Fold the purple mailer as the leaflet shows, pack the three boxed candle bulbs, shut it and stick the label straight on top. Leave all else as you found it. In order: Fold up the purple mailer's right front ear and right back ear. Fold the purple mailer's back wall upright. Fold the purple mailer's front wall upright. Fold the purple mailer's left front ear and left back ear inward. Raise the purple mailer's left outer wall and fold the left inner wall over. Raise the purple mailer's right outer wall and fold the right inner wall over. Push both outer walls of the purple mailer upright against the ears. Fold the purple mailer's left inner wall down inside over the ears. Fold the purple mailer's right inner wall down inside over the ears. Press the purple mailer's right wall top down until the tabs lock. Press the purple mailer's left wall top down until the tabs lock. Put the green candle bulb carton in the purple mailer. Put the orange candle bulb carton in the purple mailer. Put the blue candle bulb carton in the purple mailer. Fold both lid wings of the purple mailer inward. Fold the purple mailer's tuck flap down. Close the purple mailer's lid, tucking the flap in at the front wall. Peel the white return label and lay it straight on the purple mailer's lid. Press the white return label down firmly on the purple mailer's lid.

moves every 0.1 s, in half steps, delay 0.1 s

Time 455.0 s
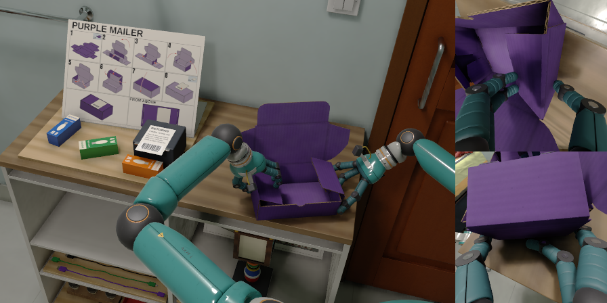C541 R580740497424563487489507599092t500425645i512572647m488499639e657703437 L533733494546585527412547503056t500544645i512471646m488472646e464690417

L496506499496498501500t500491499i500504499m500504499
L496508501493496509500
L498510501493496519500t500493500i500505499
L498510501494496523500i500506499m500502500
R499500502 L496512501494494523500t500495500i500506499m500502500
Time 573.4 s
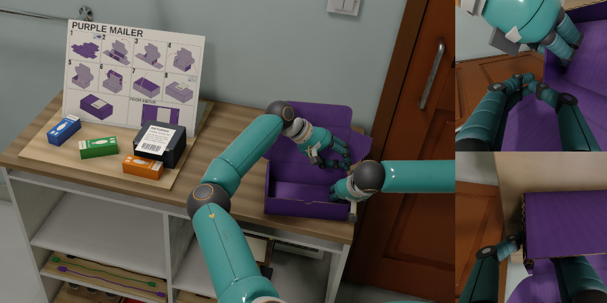C541 R585740491499584555400495505001t500485644i512503645m488503645e656678437 L583717497577563500437577514000t500504644i512497646m488497646e497695437

Rt500504499i500497499m500497499
Rt500499500i500501500m500501500
R502506501t500498500i500502500m500502500 Li500502499
Rt500497500i500503500m500503500
Rt500496500i500505500m500504500
Rt500490500i500517501m500516500
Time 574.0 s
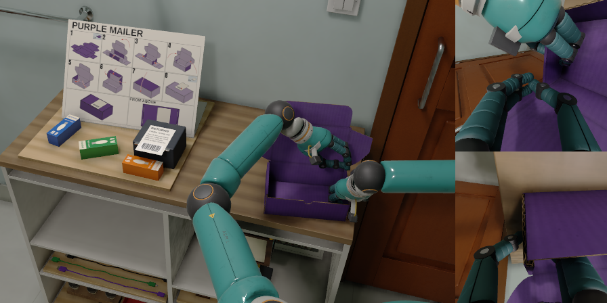C541 R585741491499584555400495505006t500482645i512505644m488505646e656678437 L584717497577563500437577514000t500504645i512496647m488496646e497695437

Rt500493501i500521502m500515501
Rt500497501i500522503
Rt500503501i500518503
Rt500503500i500515502
Ri500512502
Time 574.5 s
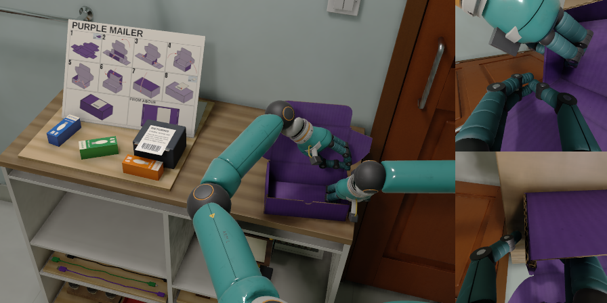C541 R585741491499584555400495505027t500477646i512522645m488520646e656678437 L584717497577563500437577514000t500504645i512496647m488496646e497695437

Ri500509502
Ri500506502
Ri500503502
Ri500500502
Ri500498502
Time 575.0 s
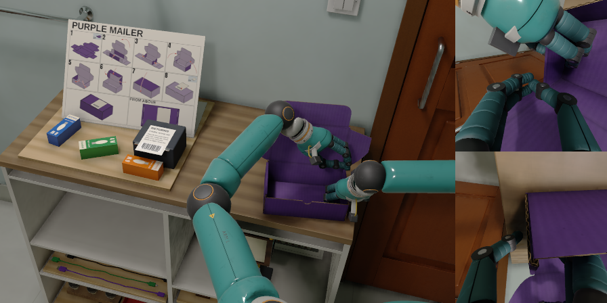C541 R585740491499584555400495505030t500478645i512529647m488521646e656678437 L584717497577563500437577514000t500504645i512496647m488496646e497695437

Ri500497502
Ri500496501
Ri500495501
Ri500494500
Ri500493500
Ri500492499
Ri500491498
hold
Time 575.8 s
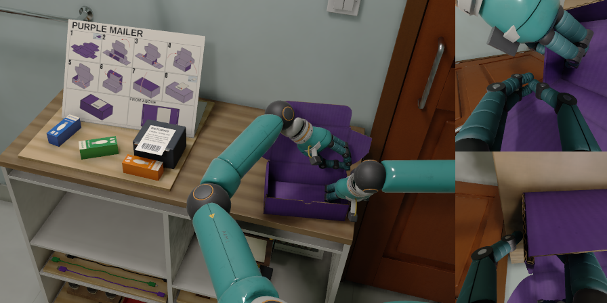C541 R585740491498584555400494505026t500478645i512523648m488521646e656678437 L584717497577563500437577514000t500504645i512496647m488496646e497695437

Ri500495499
Ri500498500
hold
Ri500501500
Ri500502501
hold
Ri500503501
Ri500504501
Ri500505501
Ri500505502
Ri500506502
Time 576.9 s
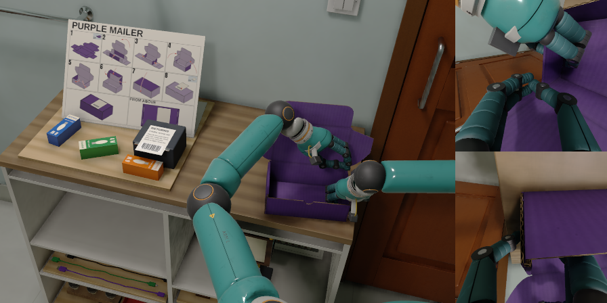C541 R585740491499584555400495505024t500478645i512518646m488521646e656678437 L584717497577563500437577514000t500504645i512496647m488496646e497695437

hold
Ri500506502
Ri500507502
Ri500507503
Ri500508503
hold
Ri500509503
hold
Ri500510503
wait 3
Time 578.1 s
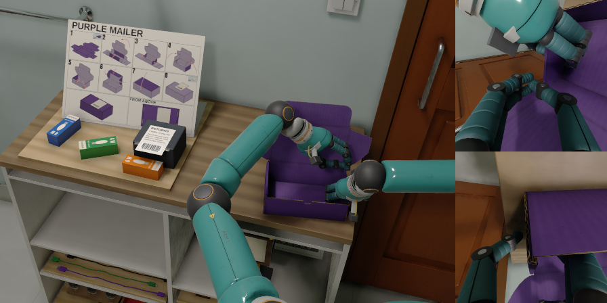C541 R585740491499584555400495505027t500478645i512523647m488521646e656678437 L584717497577563500437577514000t500504645i512496647m488496646e497695437

Ri500504501
hold
Ri500503501
Ri500502501
hold
Ri500501501
hold
Ri500500501
hold
hold
Ri500499500
hold
hold
Ri500498500
hold
hold
Ri500497500
hold
Ri500497499
hold
Ri500496499
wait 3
Ri500497500
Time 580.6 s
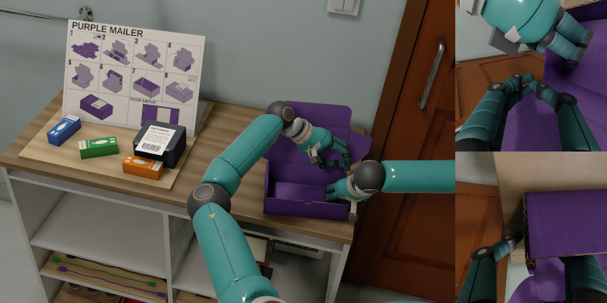C541 R585740491498584555400495505025t500478645i512520646m488521646e656678437 L584717497577563499437577514000t500504645i512496647m488496646e497695437

hold
Ri500500501
hold
Ri500502501
hold
Ri500503501
Ri500503502
Ri500504502
hold
Ri500505502
hold
Ri500506502
hold
Ri500507502
Ri500507502
hold
Ri500508502
hold
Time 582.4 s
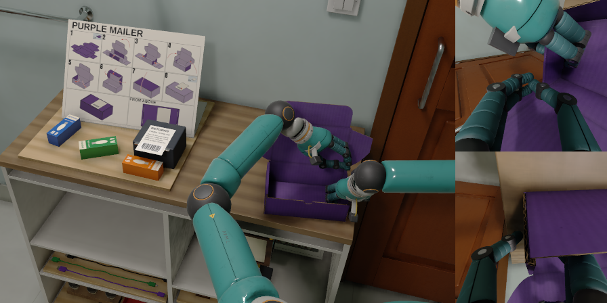C541 R585740491499584555400495505025t500478645i512519646m488521646e656678437 L584717497577563500437577514000t500504645i512496647m488496646e497695437

Ri500508502
Ri500509502
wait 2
Ri500507502
Ri500505502
hold
Ri500503502
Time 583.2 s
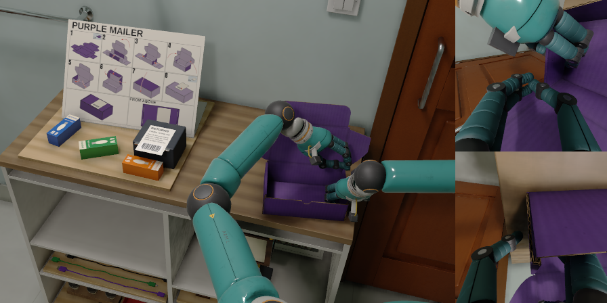C541 R585740491498584555400495505027t500478645i512524647m488521646e656678437 L584717497577563500437577514000t500504645i512496647m488496646e497695437

Ri500502502
hold
Ri500501501
hold
Ri500501501
Ri500500501
hold
hold
Ri500499500
hold
hold
Ri500498500
hold
hold
hold
Ri500497499
hold
hold
Ri500496499
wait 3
Ri500499501
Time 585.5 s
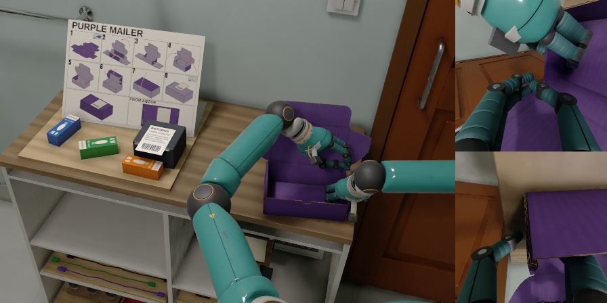C541 R585740491498584555400495505025t500478645i512520646m488521646e656678437 L584717497577563499437577514000t500504645i512496647m488496646e497695437

Ri500500501
hold
Ri500502501
hold
Ri500503502
hold
Ri500504502
hold
Ri500505502
hold
Ri500506502
Rt500503500i500500501m500497500 L498498499
Rt500505500i500496501m500495500 L480484497
R502504501 L458466493
Rt500505500i500496500m500495500 L447456490
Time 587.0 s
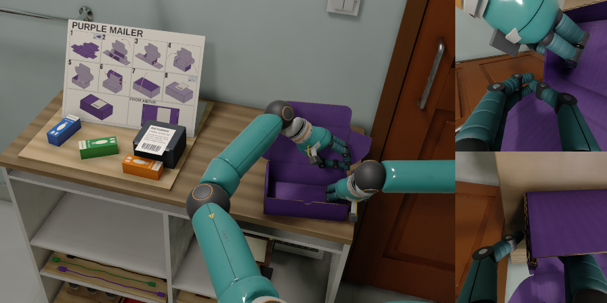C541 R585740491498584555400495505021t500480645i512518646m488519647e656678437 L582715497577563500437577514000t500504645i512496647m488496646e495695437

Rt500505500i500494500m500495500 L445458489500498500500
Rt500505500m500495500 L455474483496490507500
Rt500499500i500495500m500495500 L465492478492478514500e453470477
Rt500499500i500494500m500495500 L465500470490472520500
Ri500493499m500495500 L459504462490472520500
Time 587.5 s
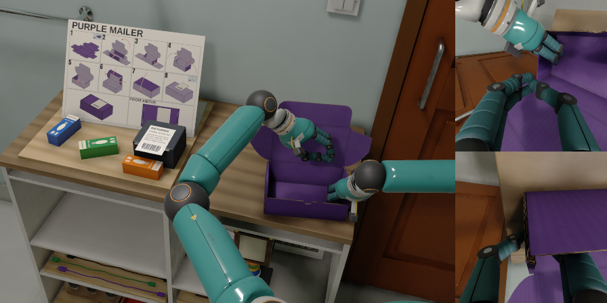C541 R585740490498584555400495505012t500485646i512515647m488512647e656677437 L569707493574567504433574507000t500504645i512496647m488496646e484689432

Ri500493499m500495500 L455506461490472520500
Ri500494500m500495500 L453508460488472520500
Ri500495500 L453510460488472520500
R499506502 L453512460490472520500
R488506505501502498500t500506498i500500499m500497498 L452514462490472520500
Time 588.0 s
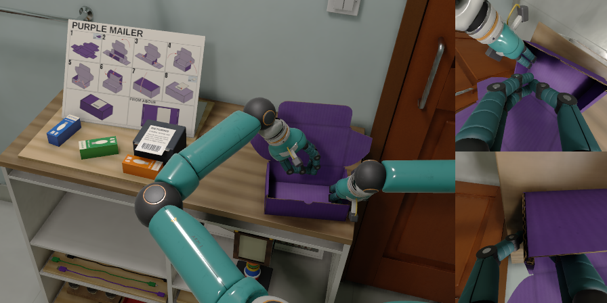C541 R585740491499584555400495505005t500483646i512506646m488506647e656678437 L557710482557580515422559481000t500504645i512496647m488496646e471682423

R476506512501506498500t500511496i500498498m500494497 L454516463488472520500
R457504519500508500500t500516493i500496497m500492495 L456518465488472520500
R446504524500510500500t500514494i500495498m500492496 L455520467490472522500
R436502528500512500500m500491496 L455522469490472522500e486482482
R434502529500512500500 L457524469490472520500e486484482
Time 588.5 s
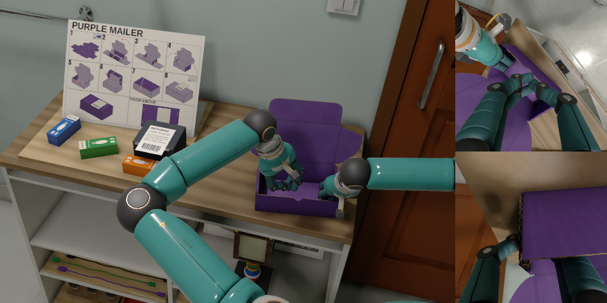C541 R578741494502584555401496511002t500486645i512505644m488504646e646679439 L544714473536591520421542455000t500504645i512496647m488496646e465677416

R434502528500512500500 L458526470490472520500e491488487
R439504525500510500500 L458530472488472520500e492492490
R449504521502508501500 L457532474490470520500
R460504518502508501500 L457534474490470520500
R476504512 L457536476490472520500
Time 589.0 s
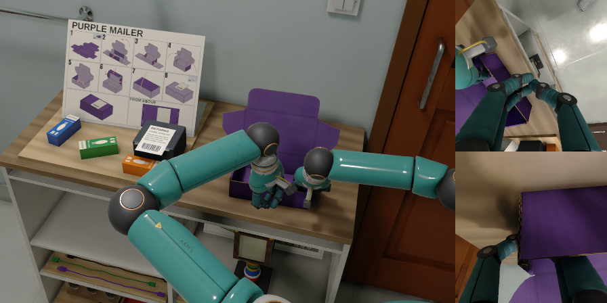C541 R562740501508584554402496521001t500486645i512504644m488504646e625682439 L532722465514597519430523432000t500504645i512496647m488496646e462674412

L457540476490472520500
L457542476490472520500
R498504499 L458542478490472520500
L458544480490472520500
L460544481490472520500
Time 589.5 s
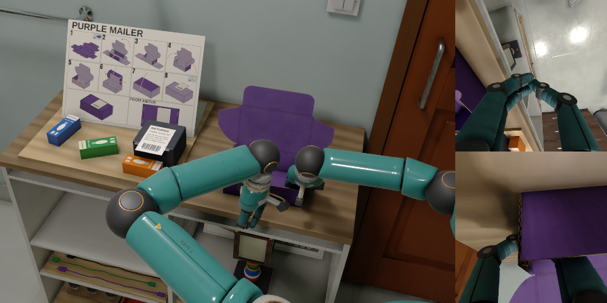C541 R559740502509584554403495523001t500486645i512504644m488504646e621683438 L520732458491599511448505414000t500504645i512496647m488496646e461676412

L465538484490470520500
L472530488490472520500
L485518494492482512500
Ri500497500 L494508498
hold
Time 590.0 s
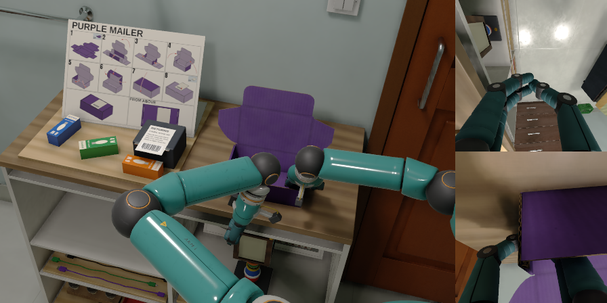C541 R559740502509584554403495523001t500486645i512504644m488504646e621683438 L511741454474597499471491405000t500504645i512496647m488496646e463679415

hold
hold
hold
hold
hold
hold
hold
hold
Rm500490495
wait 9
Rt500509497i500499500m500493497
Rt500502499m500498499
Rt500499500i500501500m500501500
Rt500498500i500503500m500503500
Rt500497500i500505501m500504500
Rt500495500i500509501m500507500
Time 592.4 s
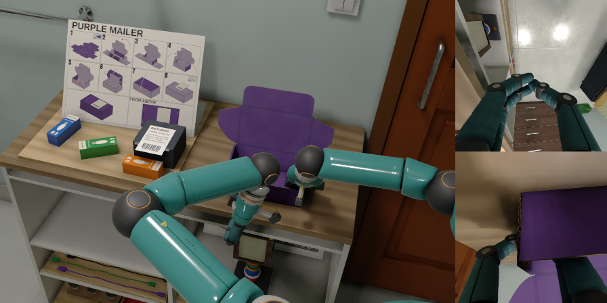C541 R559741502509584554403495523005t500483645i512504644m488506646e621683438 L511741454474597498471490405000t500504645i512496647m488496646e463679415

R498502499t500486500i500523502m500519501
Rt500489500i500527502
Rt500495500i500527502
Ri500521501
R500500500i500515501
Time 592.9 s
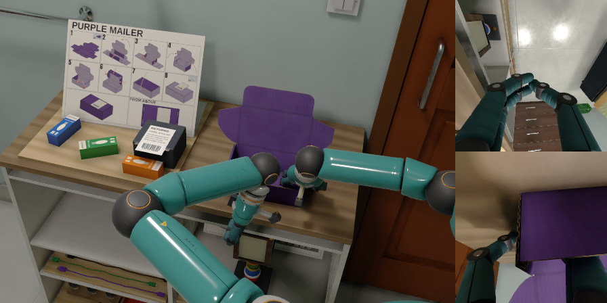C541 R559741502509584554403495523037t500472646i512528645m488524647e621683438 L511741454474597498471490405000t500504645i512496647m488496646e463679415

R500494500i500509501
R498478499i500504502
R499448498i500494501
R498424493e502454494
R498414491t500510497i500493499m500492498e500450492
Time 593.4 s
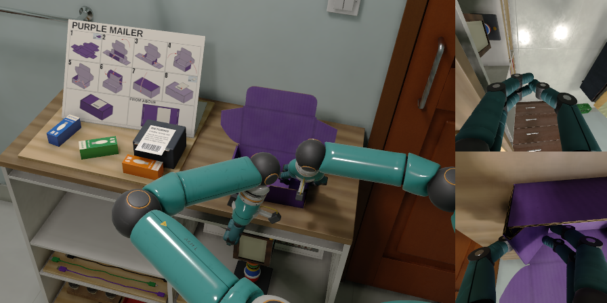C541 R559733502509584554403495523041t500473646i512537647m488526647e621681438 L511741454474597498471490405000t500504645i512496647m488496646e463679415

R497422481t500520493i500487497m500485495e502454492 Le502496501
R495444449t500498500i500501500m500501500e516462494
R495464420t500492502i500495500e524464496
R501502407e527478499
R503518420m500505501e520492501
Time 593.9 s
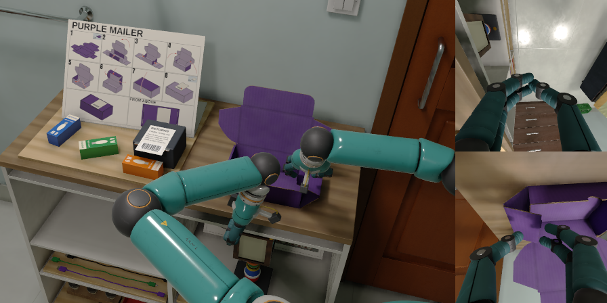C541 R558718489508583554403495523032t500476645i512529646m488523646e624669436 L511741454474597498471490405000t500504645i512496647m488496646e463678415

R502518455
R502506486
hold
hold
hold
hold
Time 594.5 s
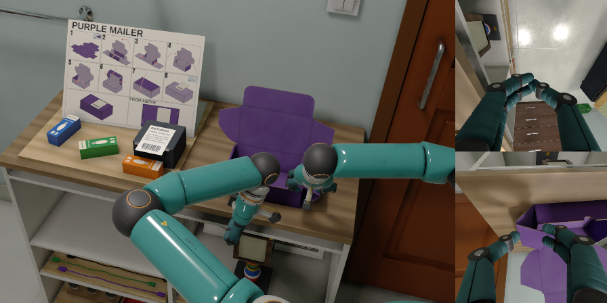C541 R559721480509584554403495523035t500473645i512526646m488526647e627668436 L511741454474597498471490405000t500504645i512496647m488496646e463678415

R500496500e499506502 L500496500e501502502
R500484500e501508504 L500484500e502500501
R500470500e501502502 L502470501502500501500e498494499
R499458502e500494500 L502460501e498488499
R500450500502500501500e498488499 L500452500e501484498
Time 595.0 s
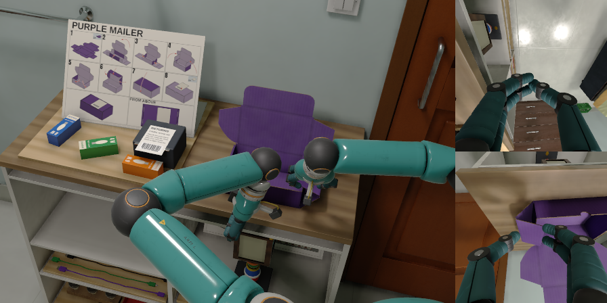C541 R559716480509584554403495523035t500473645i512526646m488526647e627668437 L511736454474596499471491405000t500504645i512496647m488496646e463678415

R500454500e499482498 L499454502e503478497
R500458500e497476495 L499460502e503474497
R500456500e496470493 L500458500e503468497
R498452499e496466493 L500452500502500501500e504464495
R500452500e496464491 L500452500e504462495
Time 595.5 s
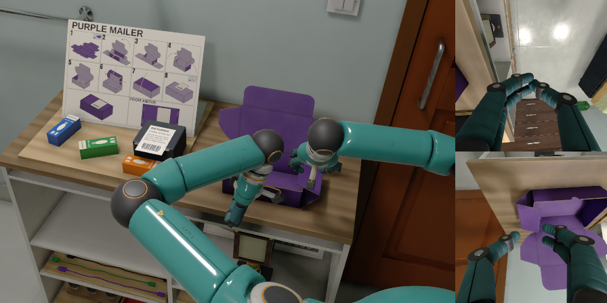C541 R558703480508583555403495523035t500473645i512526646m488526647e627663436 L511724454474596499471491405000t500504645i512496647m488496646e464671414

R500450500502500499500e497464489 L500450500e504460495
R500454500e497464489 L500454500e504462493
R500454500e497464487 L500454500e504462493
R500458500e497464487 L500460500e505462491
R499462498e496466484 L500462500e505464491
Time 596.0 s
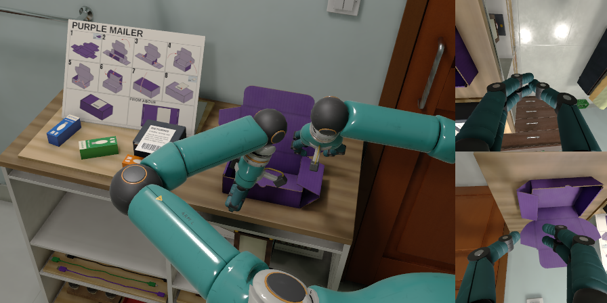C541 R559689480509583556403495523035t500473645i512526646m488526647e626653433 L511710454474596500471492405000t500504645i512496647m488496646e465661412

R498462499e497468482 L501462498e505466489
R500460500e495468480 L500460500e508466488
R500462500e494468476 L498464499e508466486
R500468500e493472473 L500468500e511470484
R500482500498500501500e491480471 L501480498e513476483
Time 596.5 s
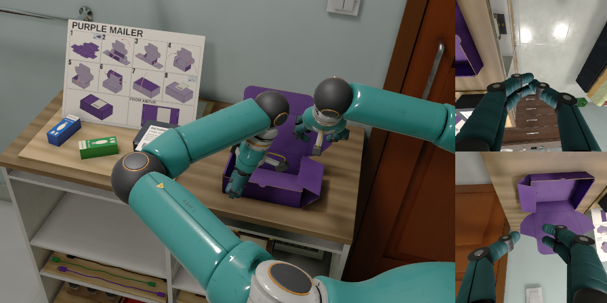C541 R558679480509583556403495523035t500473645i512526646m488526647e624644428 L511700454474596500471492405000t500504645i512496647m488496646e467651409

R499500502e490496475 L501496498498500499500e514492487
R499510502498500501500e493510488 L500506500496500499500e510506494
Le504512501
hold
hold
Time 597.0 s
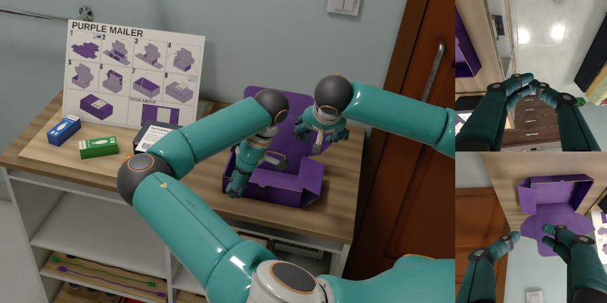C541 R558680480508584553403495523035t500473645i512526646m488526647e623643423 L511700454474597497471490405000t500504645i512496647m488496646e469650407

L501494498
R500496500
hold
B501501500
B503503500
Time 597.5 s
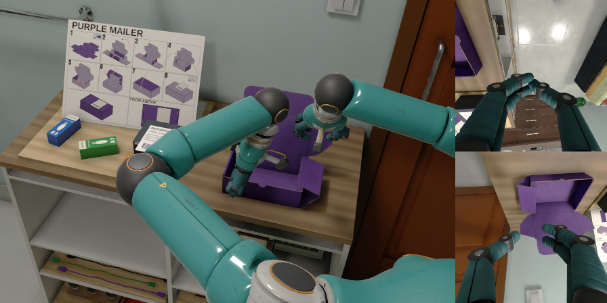C541 R558679480508584554403495523035t500473645i512526646m488526647e623643423 L511700454474597498471490405000t500504645i512496647m488496646e469650407

B505507500
B507511500
B510514500
L498500501 B513517500
B515521500
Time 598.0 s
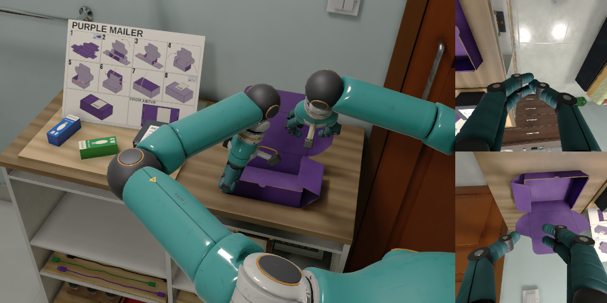C541 R553679484508584554403495523035t500473645i512526646m488526647e618643426 L506699457474597498471490405000t500504645i512496647m488496646e465650410

B517524500
B519526500
B520529500
B522531500
B524533500
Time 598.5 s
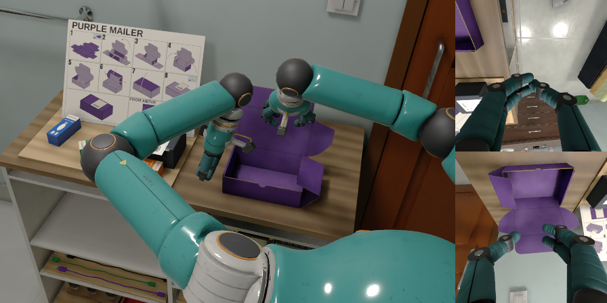C541 R540679494508584554403495523035t500473645i512526646m488526647e605643435 L492700468474597498471490405000t500504645i512496647m488496646e452650419

B525535500
B526536500
B527537501
B528539501
B528539500
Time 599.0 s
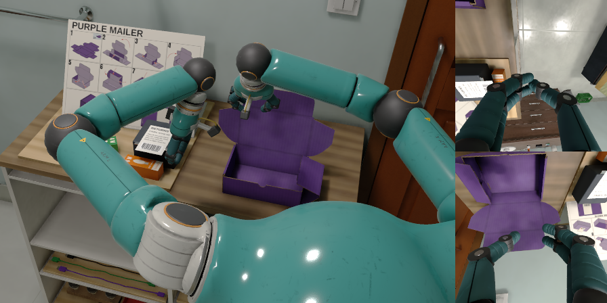C541 R520679508508584554403495523035t500473645i512526646m488526647e587642449 L473699482474597498471490405000t500504645i512496647m488496646e433650433

B528540500
B528540500
B528539500
B528538500
B527537500
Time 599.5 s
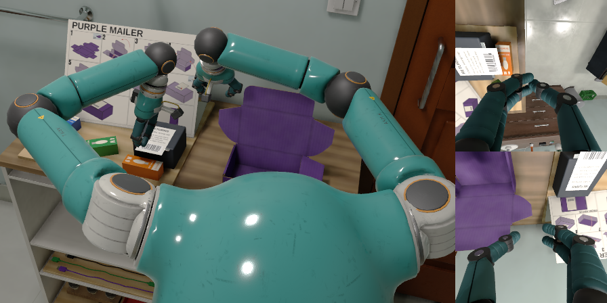C541 R499679524508584554403495523035t500473645i512526646m488526647e565642465 L452700497474597498471491405000t500504645i512496647m488496646e412649448

B526536500
B525535500
B524533500
B522530500
B520528500
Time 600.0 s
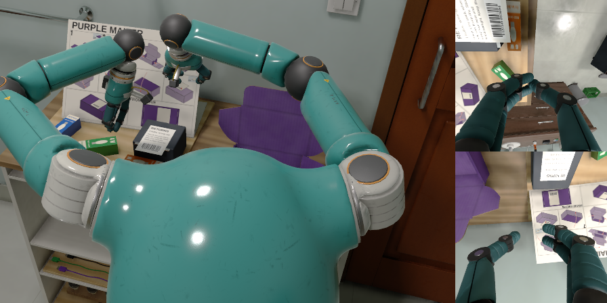C541 R480679537508584554403495523035t500473645i512526646m488526647e546642479 L433700511474597498471490405000t500504645i512496647m488496646e393649463

B518526500
B517523500
B515520500
B512516500
B509513500
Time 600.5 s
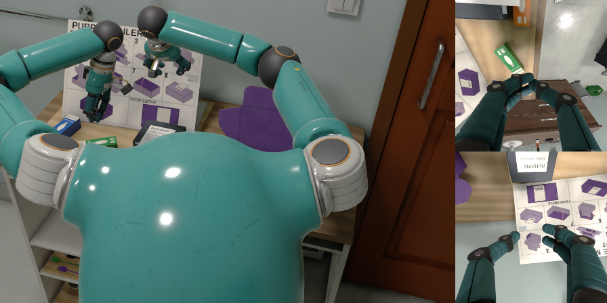C541 R468679547508584554403495523035t500473645i512526646m488526647e533642488 L421700520474597498471490405000t500504645i512496647m488496646e380649472

B507510500
B505507500
hold
hold
hold
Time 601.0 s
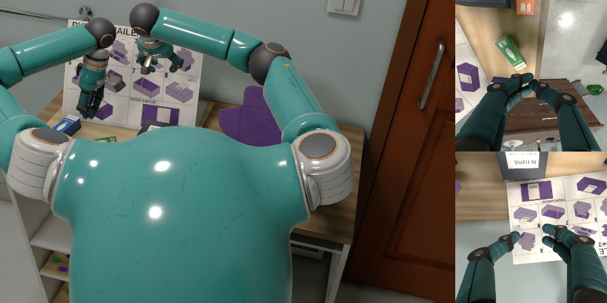C541 R464679550508584554403495523035t500473645i512526646m488526647e528642492 L417700523474597498471490405000t500504645i512496647m488496646e375649476

hold
hold
hold
hold
hold
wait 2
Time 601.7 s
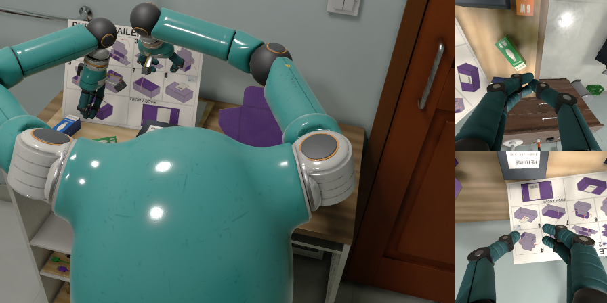C541 R464679549508584554403495523035t500473645i512526646m488526647e529642492 L417699523474597498471490405000t500504645i512496647m488496646e375649476

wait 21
L493518517502488494500t500501500i500501500m500501500e498494499
L487536532501476488500t500511501i500490501m500490501e498498499
L487542532499470489500t500522502i500478501m500482501e507510506
L493536527495470495500t500528501i500475500m500477500
L498530522492470500500t500522499i500477499m500477499
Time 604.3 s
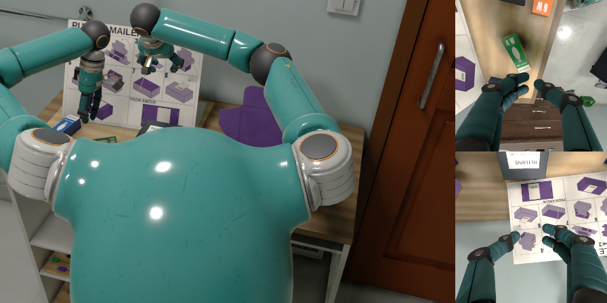C541 R464679549508584554403495523035t500473645i512526646m488526647e529643492 L415706528481598494487491401016t500518646i512484648m488485647e375650476

L502526517489470503500t500513499m500484499
L502520515488470507500
L501518513487470509500e539500525
L501514511490470508500e537492523
L502510509490472506500e533496517
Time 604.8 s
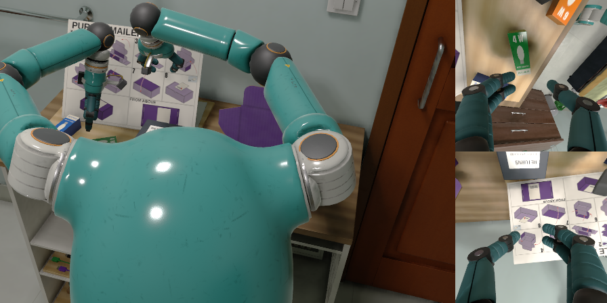C541 R464679549508584554403495523035t500473645i512526646m488526647e529643492 L415712532481595477516480403052t500535646i512466646m488466646e384653482

L501504504495484505500
L499504502
hold
L500500500500500500500
R504498495 L500506500t500499500
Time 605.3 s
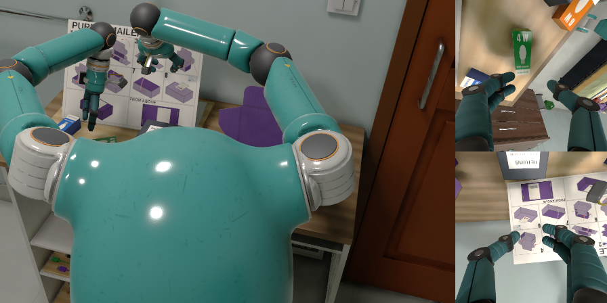C541 R464679549508584554403495523035t500473645i512526646m488526647e528642492 L415713533481594472526478406052t500535646i512466646m488466646e389653485

R526492466499500502500 L497532503i500501500m500501500
R552484438497500503500 L494558507
R577484432495498505500 L495570505
R588488437495498505500e607486503 L495566505
R592494444495500505500e612466493 L495554503500502500500
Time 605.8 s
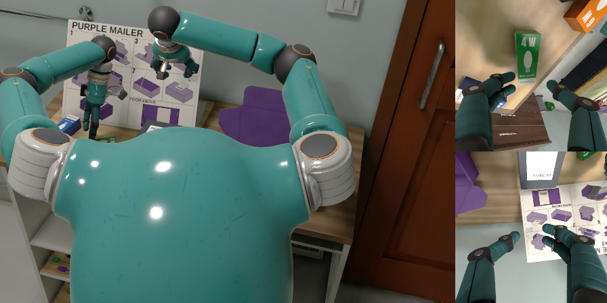C541 R476676537505585553403493521035t500473645i512526646m488526647e542644493 L414725534481594472526477406051t500534646i512467646m488467646e391658485

R595494447493500504500e610466485 L496540499
R597496450493500504500e608484478 L497532497
R591498455493500504500 L497530495
R557498472 L499520498
R522498489
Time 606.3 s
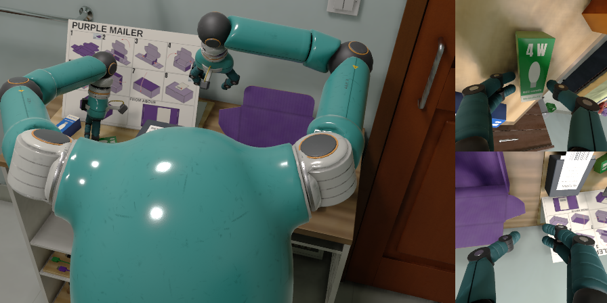C541 R500675524501587549403489521035t500473645i512526646m488526647e570639489 L413735534480594472526477406051t500534646i512467646m488467646e392664485

hold
hold
R540502484498500501500 Lt500496500i500504500m500504500
R582502465497500503500 Lt500495500i500505500m500505500
R603502458495500503500 Lt500495500
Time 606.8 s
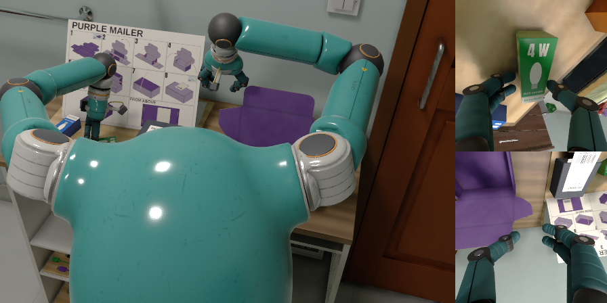C541 R506675521501588548403489522035t500473645i512526646m488526647e576639487 L413736534481594472526477406048t500533646i512468647m488468646e392664485

R600502459495502503500 Lt500495500i500505500m500505500
R597504462 Lt500495500i500505500m500505500
R599508463496502501500 Lt500495500i500505500m500505500
R601510465 Lt500499500i500499500m500505500
R600512467496502499500 Lt500498499i500501500m500501500
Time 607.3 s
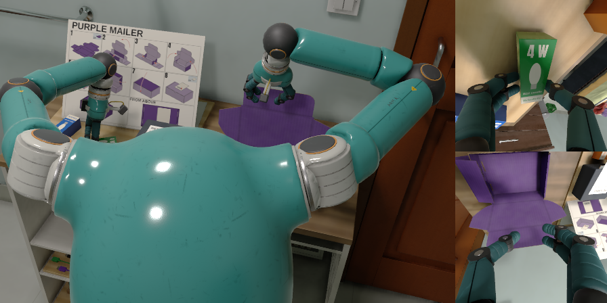C541 R534676511499589545403488523035t500473645i512526646m488526647e603639469 L413736534481594472526477406037t500528646i512473647m488474647e392664485

R599514471496504499500 Lt500494498i500504499m500503499
R600518476498504499500 Lt500490497i500507498m500505498
R601522480499504498500 Lt500490497i500508498m500506498
R602524483499504498500
R601528488499506498500 Lm500507499
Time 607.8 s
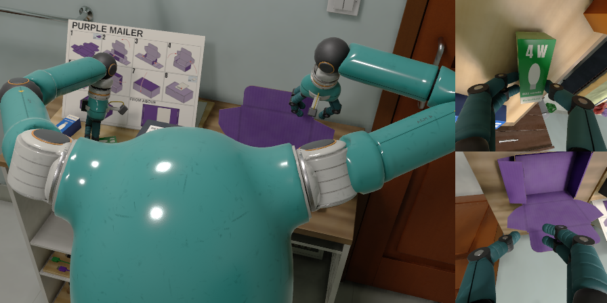C541 R561681504502590543404489526035t500473645i512526646m488526647e620633440 L413736534481594472526477406035t500526645i512474646m488475646e392664485

R600532492499506496500 Lt500492498
R598538500499506496500
R590540504501506498500
R557526503501504498500
R522508502
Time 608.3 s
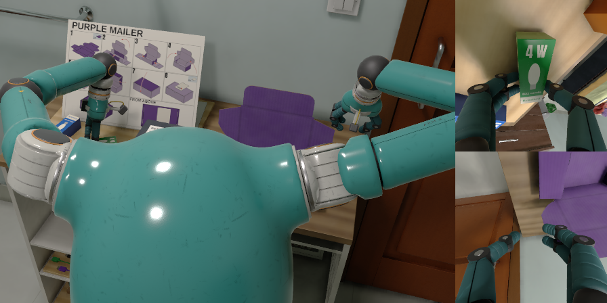C541 R586691503506590543405491531035t500473645i512526646m488526647e622621418 L413736534481594472526477406035t500526645i512474646m488475647e392664485

hold
hold
R498500499 Lt500494499i500505499m500505499
Lt500498500i500502500m500502500
Lt500501500i500499500m500499500
